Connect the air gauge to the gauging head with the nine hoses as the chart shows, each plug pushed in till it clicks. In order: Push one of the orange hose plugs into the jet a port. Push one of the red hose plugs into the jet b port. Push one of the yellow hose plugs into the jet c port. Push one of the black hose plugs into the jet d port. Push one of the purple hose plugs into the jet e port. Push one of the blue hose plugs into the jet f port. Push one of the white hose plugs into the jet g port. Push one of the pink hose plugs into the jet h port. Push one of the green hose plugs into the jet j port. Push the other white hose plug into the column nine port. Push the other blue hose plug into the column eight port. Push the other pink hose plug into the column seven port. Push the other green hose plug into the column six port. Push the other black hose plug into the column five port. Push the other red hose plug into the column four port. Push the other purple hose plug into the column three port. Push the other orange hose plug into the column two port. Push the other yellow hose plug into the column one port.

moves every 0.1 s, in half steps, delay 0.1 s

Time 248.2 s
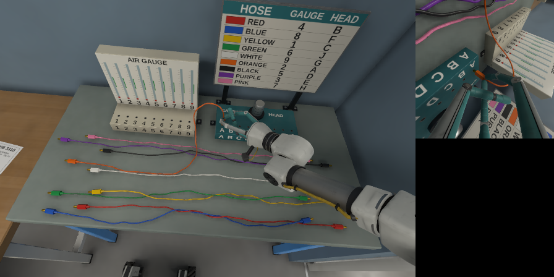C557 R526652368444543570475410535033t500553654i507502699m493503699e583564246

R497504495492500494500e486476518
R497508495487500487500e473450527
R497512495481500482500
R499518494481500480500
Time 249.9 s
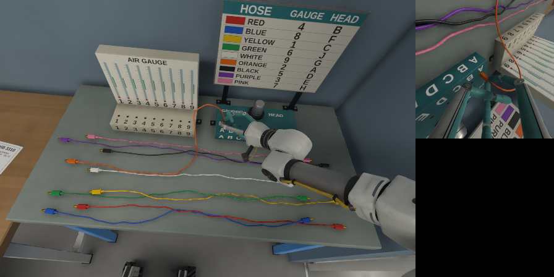C557 R528657366449556566465417543042t500553654i507512699m492513700e579557250

R491486504
R489482505
R490484502
Ri486497495m513497495
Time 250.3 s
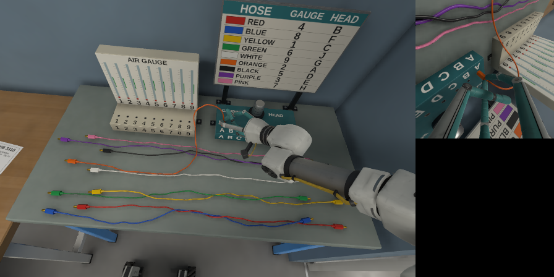C557 R527655368450557565465418545033t500553654i507503698m493503699e578555251

R496492499i487500496m513499496
Rm513500496
hold
hold
Ri509506500m490506500
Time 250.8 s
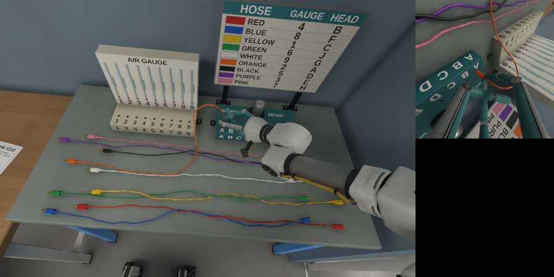C557 R527655368450558564464418546033t500553654i507502698m493502699e578553251

Ri514508499m486508499
R495496497i513508499
Ri505503500m496502500
Ri496499501m504499501
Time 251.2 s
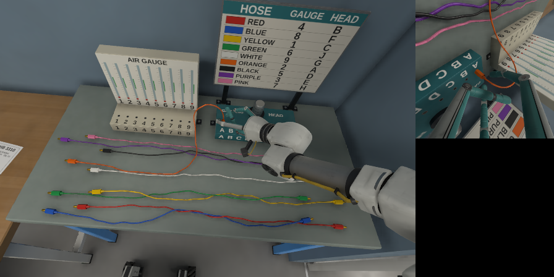C557 R526654368450558565464418545052t500553654i520510697m480510698e578553251

Ri494498502m506498501
hold
Rm503499501
hold
Ri499500500m501500500
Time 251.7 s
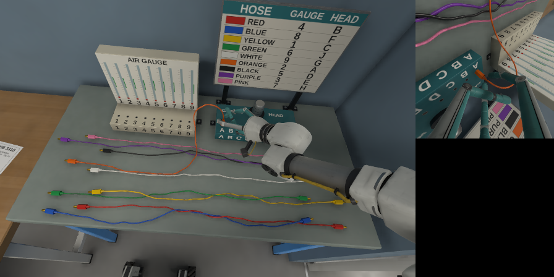C557 R526654368450558564464418545044t500553654i514508699m486508700e578553251

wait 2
R499490494
R502478489
R510454479500498498500
R517430467495496497500
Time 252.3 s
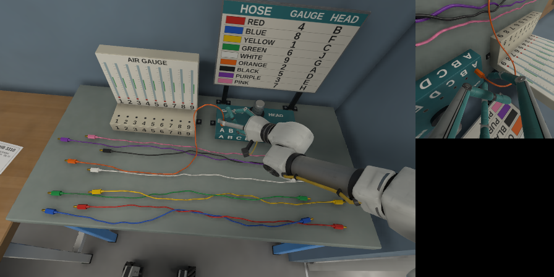C557 R527652367450558564464418545043t500553654i513508699m487508699e578552250

R531404450490490490500e445368486
R543390430481484482500e425348478
R559392410471476472500e409348478
R570402395463472465500e405366479
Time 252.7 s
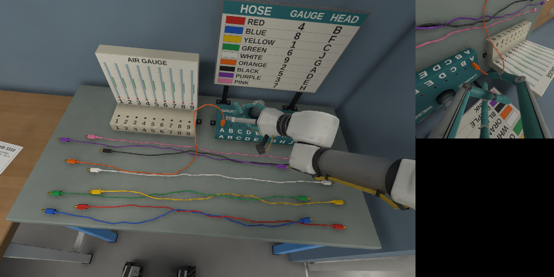C557 R533637358450565557456424548043t500553654i513508699m487508699e571533246

R580422383460468458500e428400472
R584444374459466454500e458436462
R587468371460466452500e483462461
R588484373462468449500e494476464
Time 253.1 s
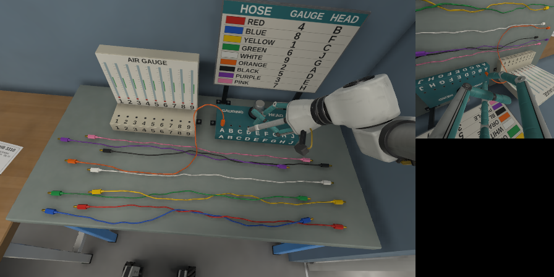C557 R547625336461586532431449551043t500553654i513508699m487508699e558512239

R587500377465468448500e497482470
R585514378467466446500e500486473
R583526378471466445500e499490478
R582538383475466444500e499492480
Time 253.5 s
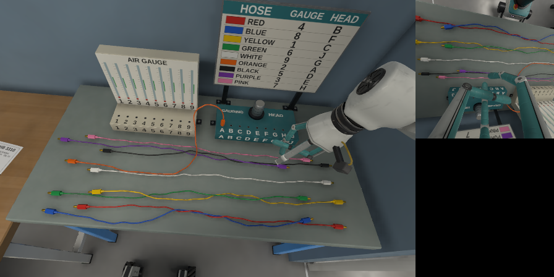C557 R562626316482598511413478545043t500553654i513508699m487508699e557508231

R580552385476464442500e501496487
R581564389480464441500e501500498
R581576397484464440500e504508516
R579584406487468443500e505518532
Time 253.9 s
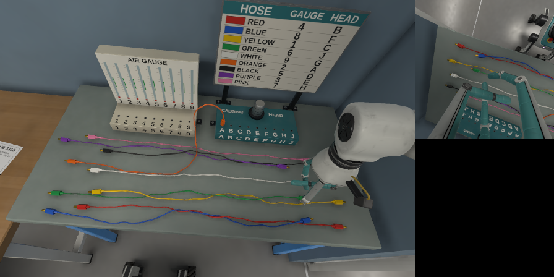C557 R581637292519598497405519524043t500553654i513508699m487508699e557506227

R576588421490470449500e519534545
R571592436492476459500e536552547
R563584455496482472500e556566530
R552572467498490482500e569572507
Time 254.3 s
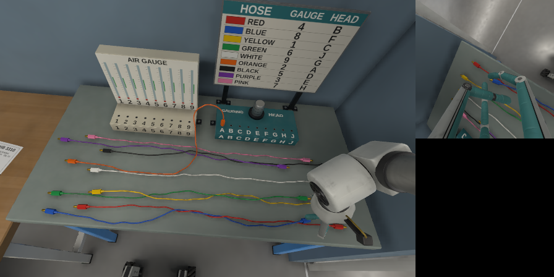C557 R597651278546588497412547507043t500553654i513508699m487508699e560510232

R537550481e562562492
R520530489e546546487
R507512496e534532486
R500504498e527524485
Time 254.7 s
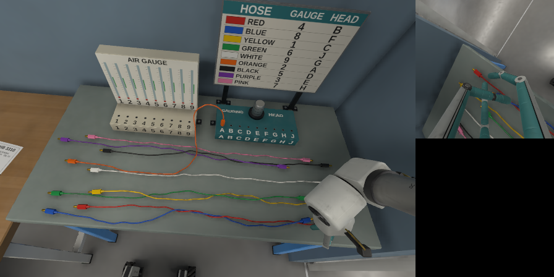C557 R604660275551586498414551504043t500553654i513508699m487508699e569520231

hold
R498498499
hold
hold
R504502501e515516492
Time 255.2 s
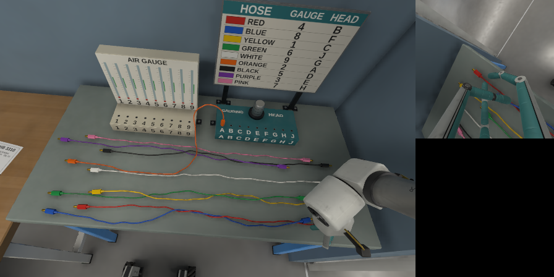C557 R604660275551586498414552504043t500553654i513508699m487508699e572522230

R511508504e526528488
R521516510500502500500e538544485
R530522514500504500500e536548494
R535528517
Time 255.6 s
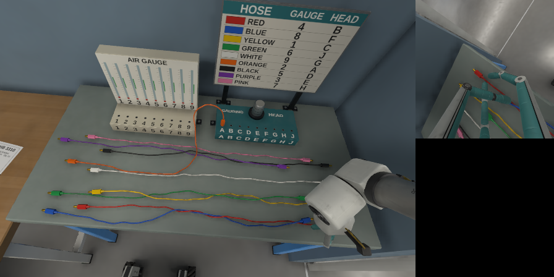C557 R606662276551586497414551504043t500553654i513508699m487508699e575525228

R532530515500504500500
R521528512
R512526506
R504520501
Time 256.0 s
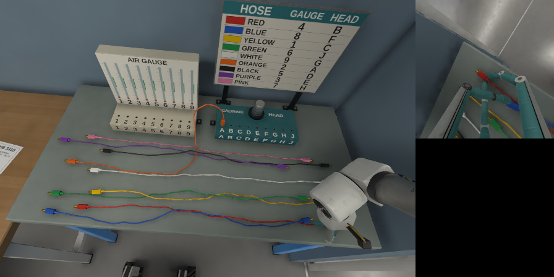C557 R612668279551586496414551506043t500553654i513508699m487508699e579532230

R500512500
R498506499
hold
Ri501503502m498503502
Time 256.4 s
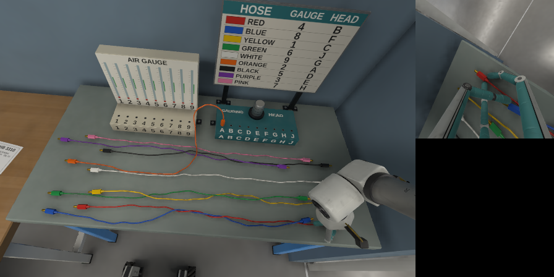C557 R612670279551586496414551506042t500553654i513506699m487506699e580534231

Ri501505502m498505502
Ri501507503m497507503
Ri501509502m496509503
Ri501510502m495510503
Ri486493496m513493496
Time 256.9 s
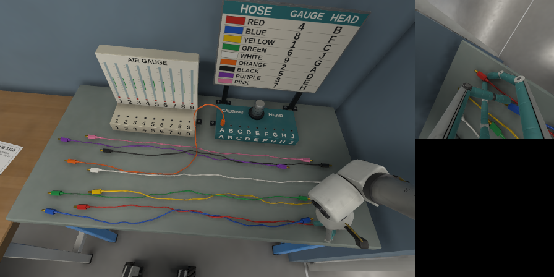C557 R612670279551586496415552506042t500553654i513507700m487507700e580534231

Ri479489493m520489493
Ri484489494m517490494
Ri487497496m514498496
Ri487501496m514501496
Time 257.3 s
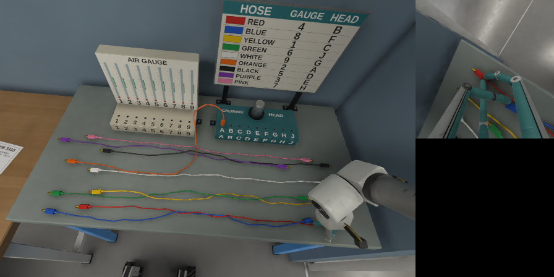C557 R612671279551586496414551506033t500553654i507499698m492499698e580535231

hold
hold
hold
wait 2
R496488501
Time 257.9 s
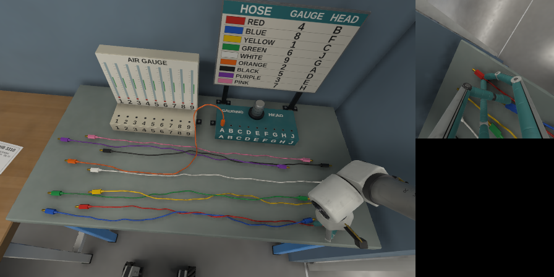C557 R612671279551586496414551506033t500553654i507501699m493501699e580534231

R491476506500502500500
R483454516501504506500
R472432529503508514500
R460412548504516528500
